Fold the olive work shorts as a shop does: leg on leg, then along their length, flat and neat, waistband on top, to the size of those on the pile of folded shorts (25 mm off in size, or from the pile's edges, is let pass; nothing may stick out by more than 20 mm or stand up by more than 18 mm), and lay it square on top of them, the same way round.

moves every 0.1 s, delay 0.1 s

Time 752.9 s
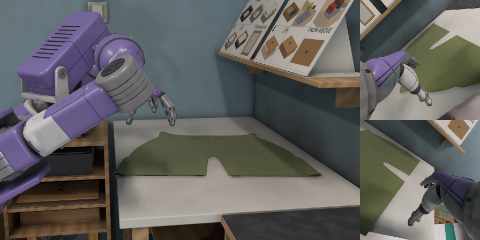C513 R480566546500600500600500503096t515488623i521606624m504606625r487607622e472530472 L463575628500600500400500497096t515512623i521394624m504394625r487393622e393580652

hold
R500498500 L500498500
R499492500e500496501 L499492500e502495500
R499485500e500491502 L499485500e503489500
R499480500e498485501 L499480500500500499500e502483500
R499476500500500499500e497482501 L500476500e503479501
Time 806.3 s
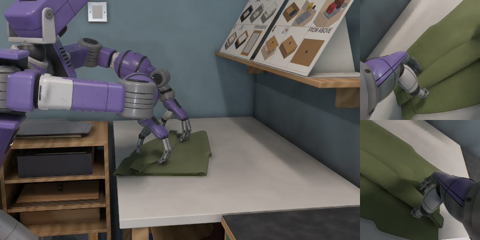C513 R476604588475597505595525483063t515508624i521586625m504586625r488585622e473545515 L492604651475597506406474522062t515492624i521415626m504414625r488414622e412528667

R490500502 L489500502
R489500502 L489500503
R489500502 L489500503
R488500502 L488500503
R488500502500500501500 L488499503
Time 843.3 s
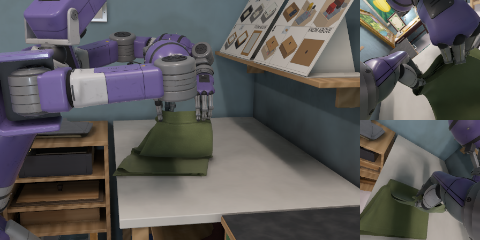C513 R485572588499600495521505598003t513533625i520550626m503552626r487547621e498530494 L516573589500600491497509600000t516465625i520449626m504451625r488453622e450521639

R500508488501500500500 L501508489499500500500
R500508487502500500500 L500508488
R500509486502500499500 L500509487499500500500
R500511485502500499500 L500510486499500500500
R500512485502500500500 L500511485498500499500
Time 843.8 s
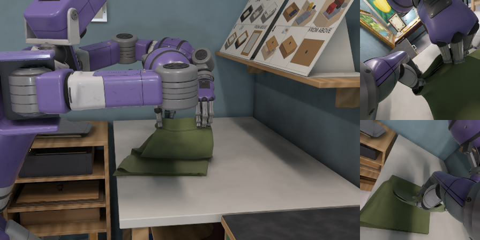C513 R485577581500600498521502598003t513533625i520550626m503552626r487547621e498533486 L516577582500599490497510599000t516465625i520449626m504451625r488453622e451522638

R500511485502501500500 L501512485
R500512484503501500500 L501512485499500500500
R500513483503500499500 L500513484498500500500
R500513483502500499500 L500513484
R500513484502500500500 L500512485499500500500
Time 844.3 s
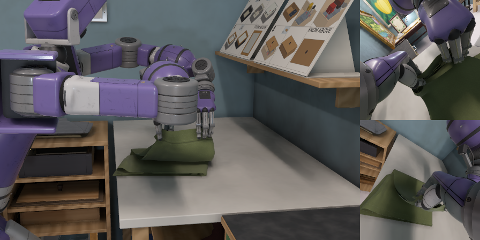C513 R485584573501600503521496598003t513533625i520550626m503552626r487547621e498539475 L516584573500599487497513599000t516465625i520449626m504451625r488453622e454526636

R500513484503500500500 L500513486498500500500
R500513485503500499500 L500513486
R500513485503500499500 L500513486
R500512486503500500500 L500512486499500500500
R500512486503500500500 L500512487498500500500
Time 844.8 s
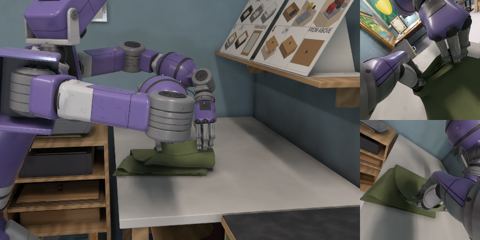C513 R485591565502600509521491597003t513533625i520550626m503552626r487547621e495545464 L516591566500599485497515599000t516465625i520449626m504451625r488453622e457529633

R500512487503500499500 L500511488498500499500
R500511488503500499500 L500510489498500499500
R500510489 L500510490
R500509491502500500500 L500510491499500500500
R500509491502500500500 L500509492499500500500
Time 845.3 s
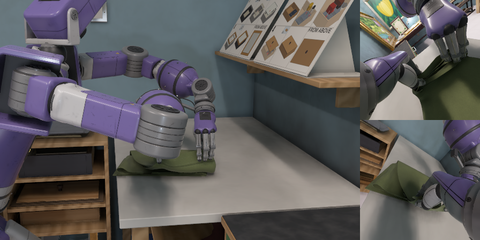C513 R485597558503599514521486597003t513533625i520550626m503552626r488546621e491550454 L516597559501598482498518598000t516465625i520449626m504451625r488453622e460533631

R500508492502500499500 L500508493
R499506494m502491496 L500506495499500500500
R500503497 L500504497
R500501499
hold
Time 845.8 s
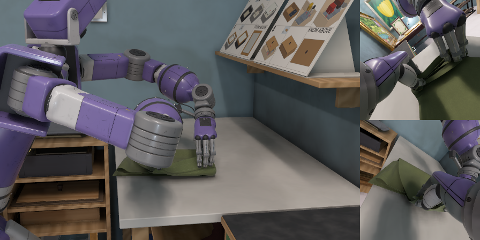C513 R485600555504599517521483596003t513533625i520551626m505552627r488546621e488553449 L516600556500598481498519598000t516465625i520449626m504451625r488453622e461536629

hold
Rm500492496
Rt503511496i500499499m499501498r499508502 Lt500490496i501504498m500496500r499491501
Rt502492500i501518502m499514500r498522503 Lt499509500i502484502m500483501r499479502
Rt502479500i501531501m500526500r498530501 Lt499522500i501474500m500471501r499471501
Rt501475500i500529499m501528499r500528500 Lt499525500i499475499m501477500r500475499
R500500500r502516498 Li499482498m500483499r501486498
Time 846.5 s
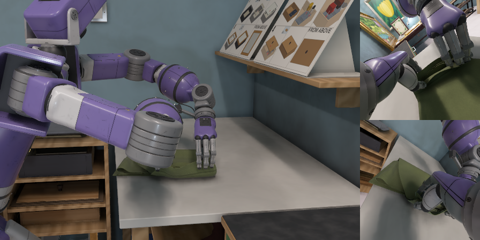C513 R485600555504599516521483596035t515521625i521573627m504571627r486571623e488553449 L516600556501598481498519598032t515477625i522430627m504429626r486429623e461536629

Rt500493499i500506498m500508499r502508499 Lt500506499i500492499m500493499r501493499
Rt500499500i500501500 Lt500501500i500497500
hold
Ri500499500
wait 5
R500501500499500501500 L500500499499499500500
R501501500496500501500 L500501498498498500500
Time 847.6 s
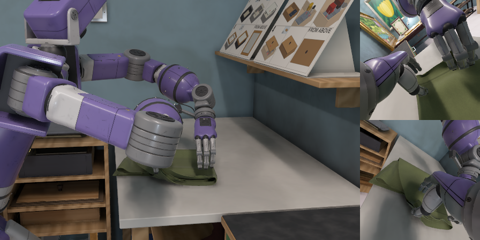C513 R485600555504599516521483596058t515510624i521583625m504583625r488583622e488553449 L516600556500598481498519598054t515488625i521418626m504418625r487419622e461536629

R501501500495500501500 L500501498498498500500
R501501499495500501500 L500501498497498499500
R501502498495500501500 L500501498497497499500
R501502498495500501500 L500501498498497500500
R501501498495500501500 L500501497498498500500
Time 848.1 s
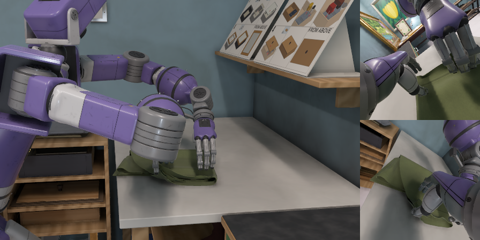C513 R485601554502600508521492597058t515510624i521583625m504583625r488583622e490551452 L516601555502597476494524597054t515488625i521418626m504418625r487418622e460537631

R501501498495500501500 L500501496497498500500
R501501497495500501500e504491505 L500501496497498500500
R501501497495500501500 L500500497497498500500
R501501497495500501500 L499500497497498499500
R501501497495500501500 L500501497498498499500
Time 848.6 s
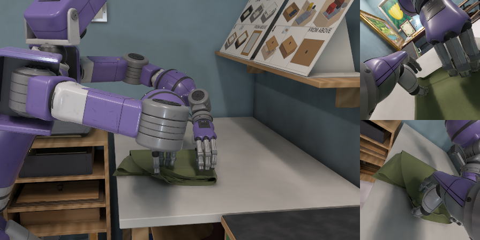C513 R486602553500600499521501598058t515510624i521583625m504583625r488583622e492547455 L516601553503596472490528595054t515488625i521418626m504418625r487418622e459540632

R501501497495500501500 L500501496498498500500
R501501496495500501500 L500501496497498500500
hold
hold
hold
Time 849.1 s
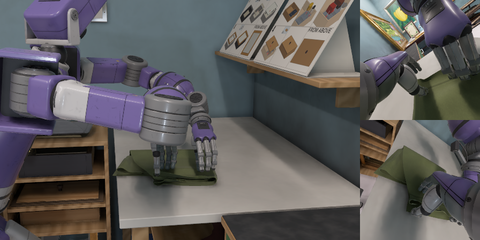C513 R486602551498600491521510597057t515510624i521583625m504583625r488583622e493545457 L516602551505595468487532594054t515488625i521418626m504418625r487418622e458541632

R499501498499500500500 L499501497500499500500
R497501496498500501500 L499501495499499500500
R496501495497500501500 L500501494498499500500
R496501494496500501500 L501501493498498500500
R496501494495500501500 L500501493498498499500
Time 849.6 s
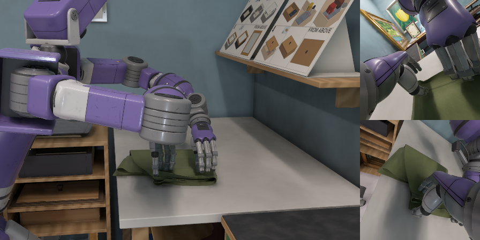C513 R485603549497599487521513597057t515510624i521583625m504583625r488583622e493545457 L516602549505594466485534593054t515488625i521418626m504418625r487418622e459542632

R496501493495500501500 L500501493498498499500
R497502492495500501500 L500501493498498500500
R498502492495500501500 L500501492497498500500
R498501492496500501500 L500501492497498499500
R499501492497500500500 L500501493498498499500
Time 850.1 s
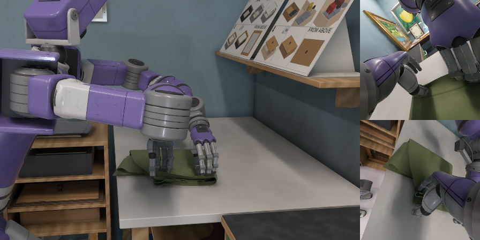C513 R483603544495597478521522595057t515510624i521583625m504583625r488583622e493543458 L516603545507592462482538591054t515488625i521418626m504418625r487418622e459544632

R499501491498500500500 L500501493499498500500
R500501491 L499501493499498500500
R500501492 L499501493499498499500
R500502493499500501500 L500501494499498499500
R500502493 L499500495499498500500
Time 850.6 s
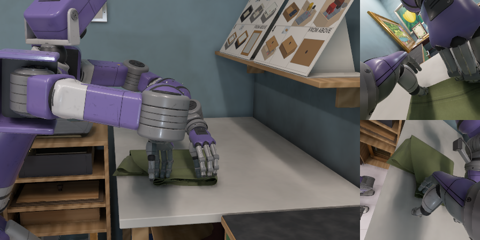C513 R483604540495597476521525595058t515510624i521583625m504583625r488583622e492543455 L516603541510591461479540589054t515488625i521418626m504418625r487418622e459545631

R500501493 L499500496499498500500
R500501494 L500501497499498500500
R500501496 L500501498499498500500
R500500498
R500500499
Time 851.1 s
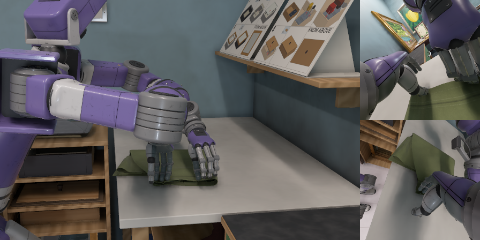C513 R483605537494597475521525595058t515510624i521583625m504583625r488583622e491543452 L516603539511591459475542587054t515488625i521418626m504418625r487418622e459546631

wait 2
R500497500500501500500t500502500i500499500m500499500r500496500 L500497499
R500493500500502500500t500508500i500496500m500498500r500494500 L500494499500501500500
R500491500500502500500t500503500i500498500m500499500r500497500 L499492500
R500490500500502500500t500499500m500499500r500502500 L500491501
R500490500500502499500t500497500i500501500 L500492501501500500500
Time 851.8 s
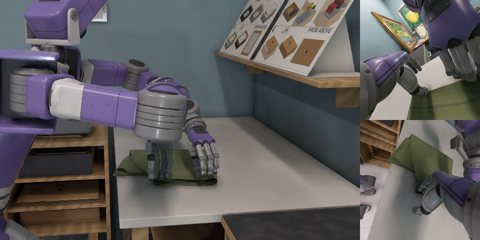C513 R483602537494597475523525594051t515515624i521580625m504582625r488579622e491542451 L516601539511591459476542588054t515488625i521418626m504418625r487418622e459544631

R500490500501502499500 L500493501501501500500
R500491500501503500500 L500493500501501500500
R500492501501504500500 L501493501
R499492501501507500500 L500495501501501501500
R499492501501510499500 L500496502
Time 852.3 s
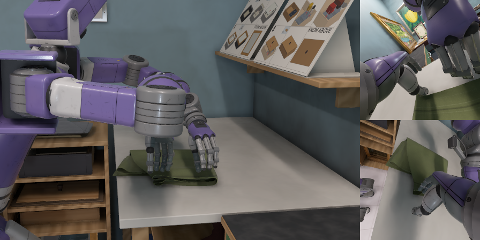C513 R483597537493597477528524593054t515512624i521581625m504582625r488582622e491539451 L516597539511591461477541588054t515488625i521418626m504418625r487418622e459541631

R498493502502512498500 L500496502501501500500
R497493503502513498500e502494503 L499496502502502500500
R496493503502514499500 L498497503
R496493504502515499500 L499497504502501500500
R495493505502515498500 L498497504502501501500e500491500
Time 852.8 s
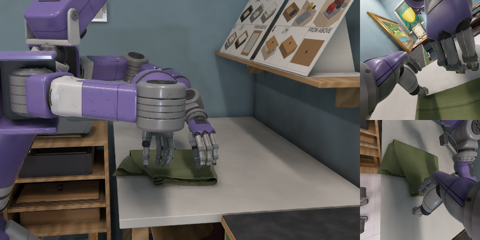C513 R481593538491598482549520585054t515512624i521581625m504582625r488582622e491537452 L515595541509592463479538590054t515488625i521418626m504418625r487418622e459538631

R494493506502515498500 L498497504502502501500e500493500
R493494506502516498500 L498497505e499494501
R493494506501516498500 L498498506502501500500e498495502
R492494507502516498500 L497498506502502500500e498495502
R492496507502516498500 L497498505502502501500e499496501
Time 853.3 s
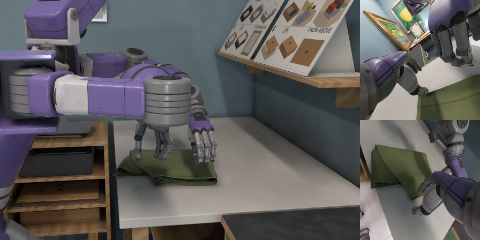C513 R478589541490599489573515567054t515512624i521581625m504582625r488582622e494536460 L514593543508594466481535592054t515488625i521418626m504418625r487418622e459535632

R493497507502516498500 L497498505502501501500e499496501
R493497507502517498500 L498498505502501500500
R492498506501517498500 L497499505502502500500
R493499505501517498500e504492529 L497498504502502501500
R493500505500518498500e502479533 L498498504502502501500
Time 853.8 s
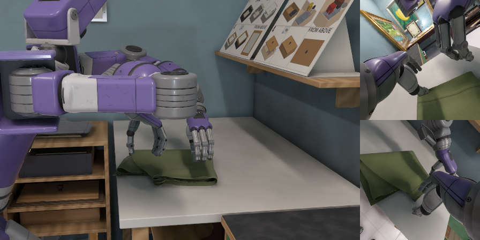C513 R474587545491600495590510542054t515512624i521581625m504582625r488582622e498535474 L512593546506595469484531594054t515488625i521418626m504418625r487418622e458533633

R494499505499518498500e499472535 L498499504
R494499505498518498500e497471536 L498499504501501500500
R494500505498518498500e493472536 L498499504502501500500
R494500505499519498500e490471535 L498498504502502500500
R494500505499519498500e488471532 L498498504502502500500
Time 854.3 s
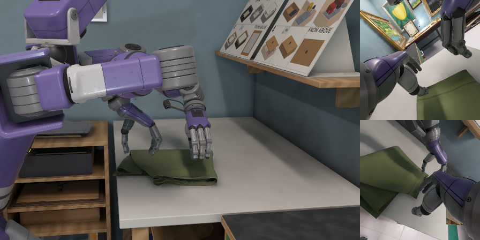C513 R471587548494600496599506508054t515512624i521581625m504582625r488582622e497522493 L511592549504596472486528595054t515488625i521418626m504418625r487418622e457531633

R494500504498518498500e486474531 L498499504502501500500
R494499505498518498500e487481528 L498498504502501500500
R495500505499518498500e493501523 L498499504
R495501504499518498500e500519518 L498499504501501501500
R495501504498518498500e501524517 L499499504502502500500
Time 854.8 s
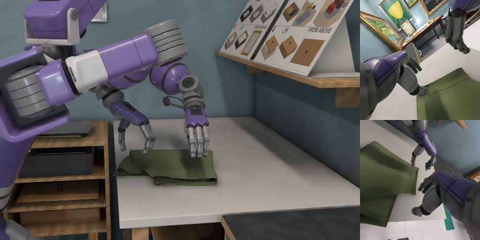C513 R468587550497600496596502473054t515512624i521581625m504582625r488582622e491512508 L510591551504597475488525596054t515488625i521418626m504418625r487418622e457529634

R494501504498518498500e498517517 L499499504502502500500
R494500504499517498500 L498499504
R495500504499517498500 L498499504501501500500
R495501504498517498500 L498499503502501500500
R495502504498516498500 L498499503502501500500
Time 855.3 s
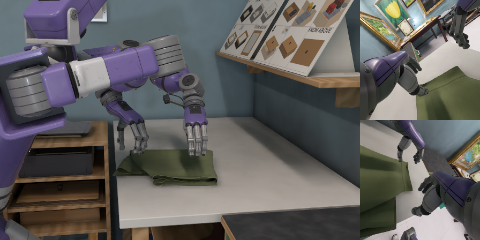C513 R465587553499600494581497442054t515512624i521581625m504582625r488582622e490520517 L509590553503597477491523597054t515488625i521418626m504418625r487418622e456528634

R495501504499516498500 L498499503502502500500
R495501504499517498500 L498499503
R496501503499516499500 L499499503501501501500
R496501503499515499500 L499500503502501501500
R496501503499515498500 L499500502502501500500e499503501
